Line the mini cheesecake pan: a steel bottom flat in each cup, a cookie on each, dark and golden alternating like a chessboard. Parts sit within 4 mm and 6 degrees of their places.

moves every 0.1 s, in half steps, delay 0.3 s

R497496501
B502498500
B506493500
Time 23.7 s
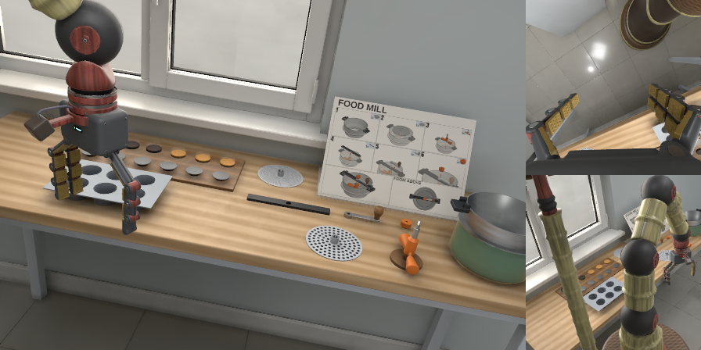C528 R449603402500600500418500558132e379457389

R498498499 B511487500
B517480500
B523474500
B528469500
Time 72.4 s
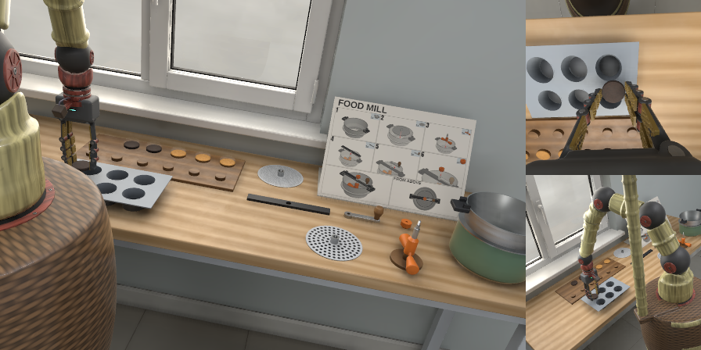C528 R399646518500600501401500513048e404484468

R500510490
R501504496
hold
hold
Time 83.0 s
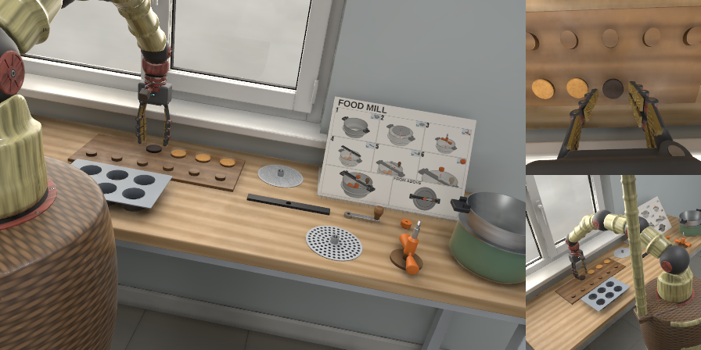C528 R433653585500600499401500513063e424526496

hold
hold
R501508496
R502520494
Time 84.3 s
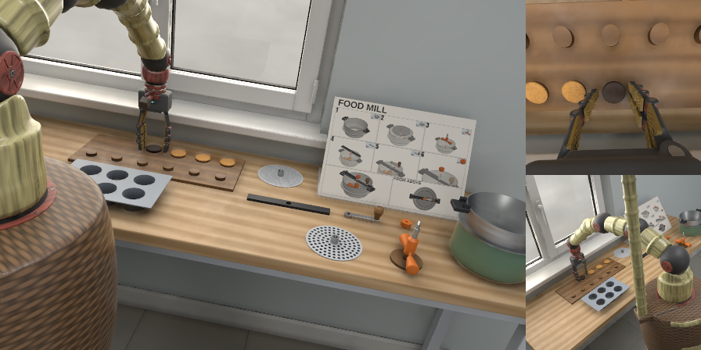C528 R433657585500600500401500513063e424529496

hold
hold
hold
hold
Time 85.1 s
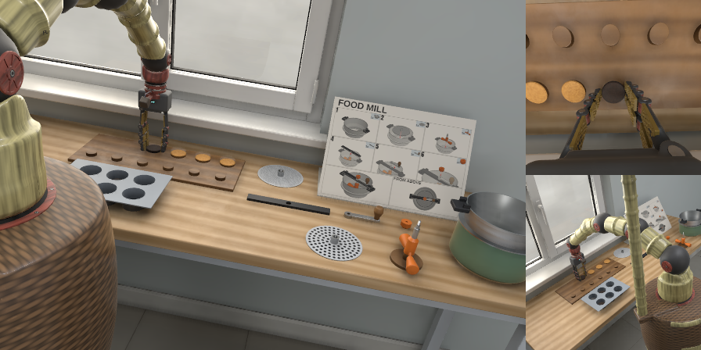C528 R433657585500600500401500513048e424529497

R500448476
R502446451
R503458417
R504474396
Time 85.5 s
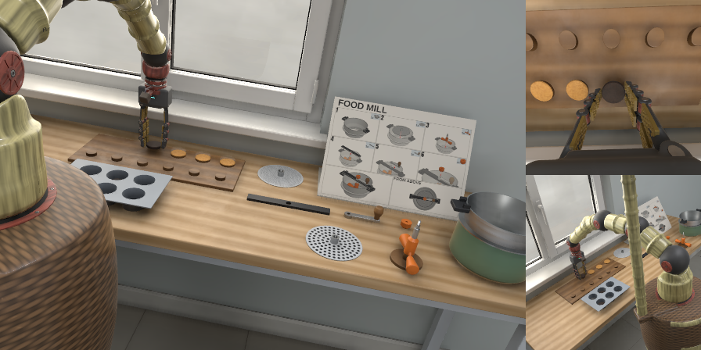C528 R433651583500600500401500513048e424522495

R504486391
R506494392
R505498394
R506498392
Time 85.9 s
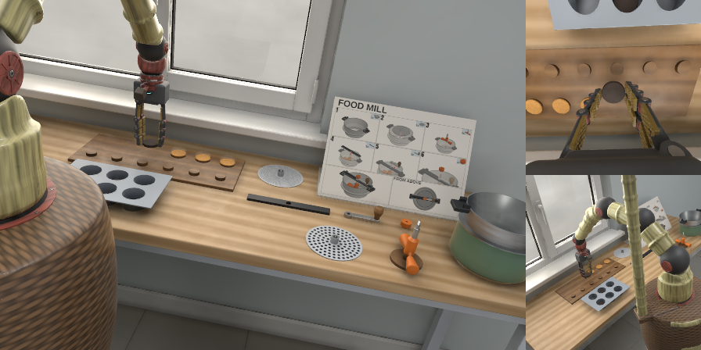C528 R434645563500600501401500513048e425503485

R504496391
R504496391
R504496391
R505498394
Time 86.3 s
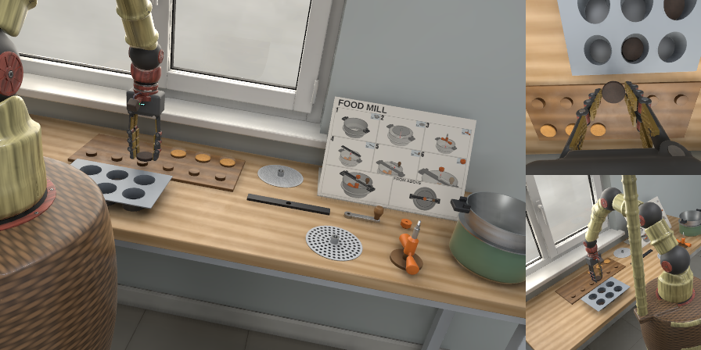C528 R435645540500600501401500513048e426492476

R504500399
R504506410
R504512427
R504516449
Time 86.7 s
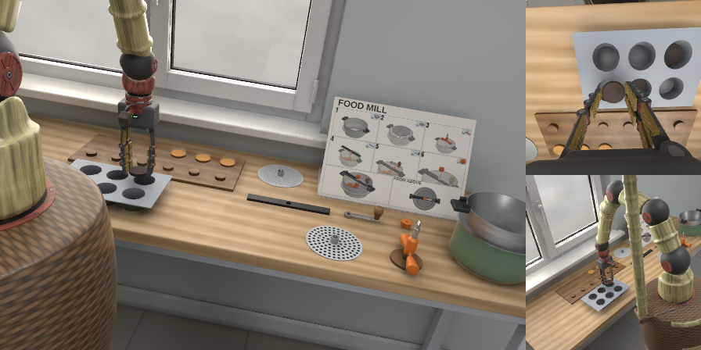C528 R436645517500600501401500513048e427484467

R502518470
R500514486
R500508493
R501500496
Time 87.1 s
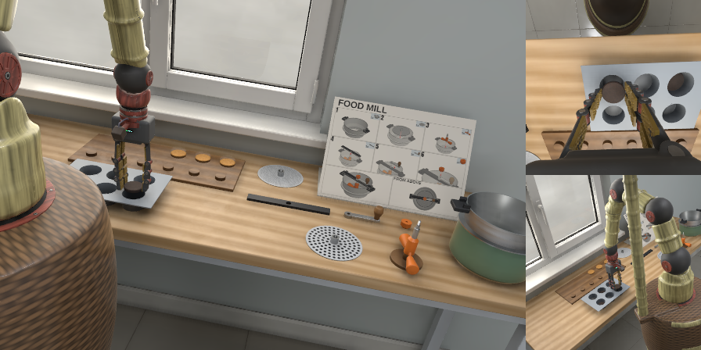C528 R437649506500600500401500513048e428484465

hold
hold
hold
hold
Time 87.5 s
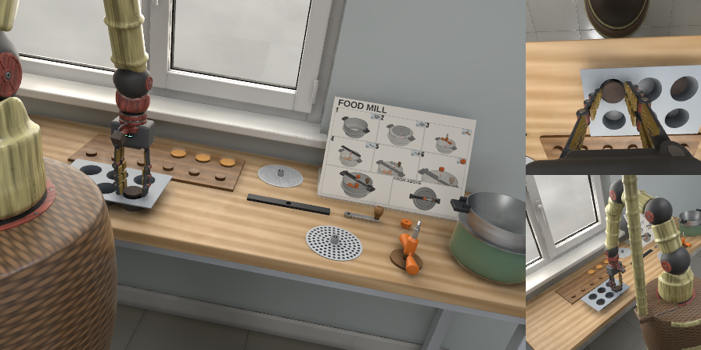C528 R437651506500600500401500513048e429485466

hold
R499498497500500500515
hold
hold
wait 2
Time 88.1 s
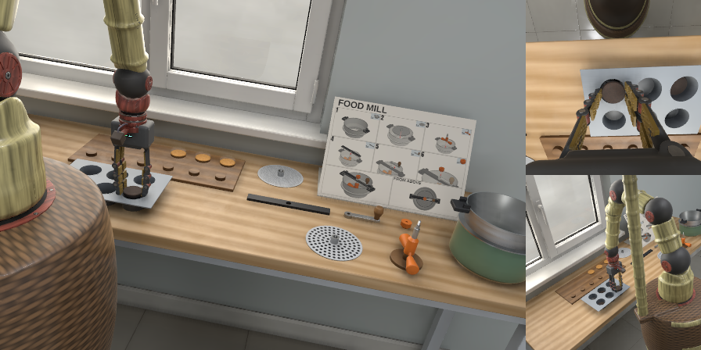C528 R437651505500600500401500513048e428485466

hold
R501494498
R502486504
R504478515
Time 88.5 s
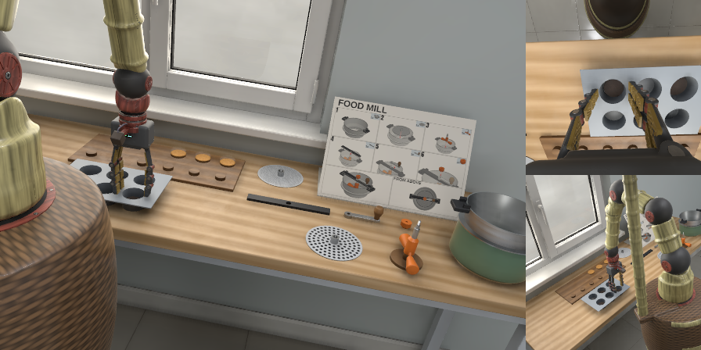C528 R437651505500600500401500513063e428485466

R508476537
R514480558
R519488581
R524494596
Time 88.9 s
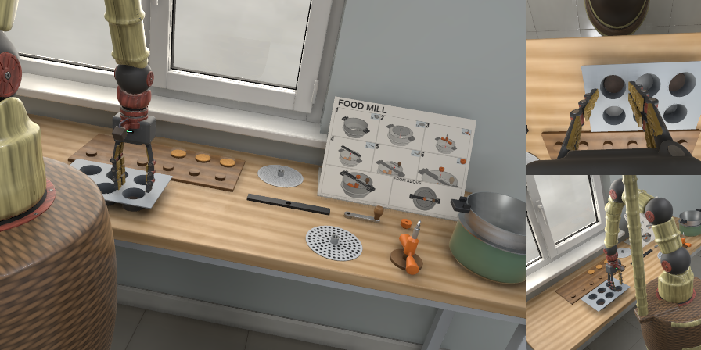C528 R438647510500600500401500513063e428484466

R525494602
R525494602
R523496601
R523496601
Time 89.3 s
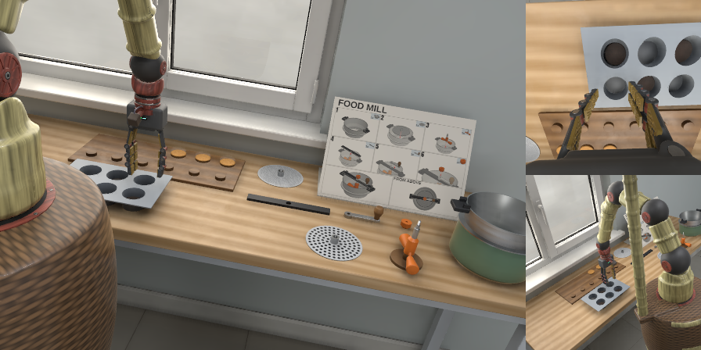C528 R442646527500600499401500513063e430488471

R525496602
R523496604
R523500601
R522504598
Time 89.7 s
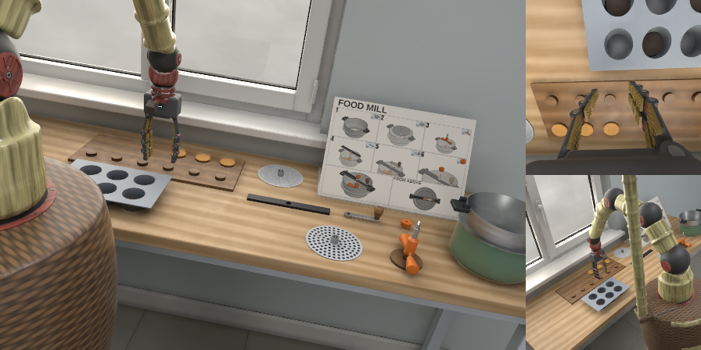C528 R448646553500600499401500513063e432500482

R521512585
R517518567
R509522540
R505522518
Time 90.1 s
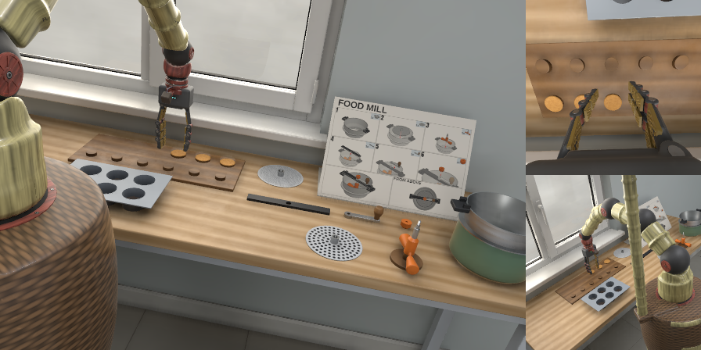C528 R452648574500600499401500513063e435516491

R502512504
R501502498
R499496497
hold
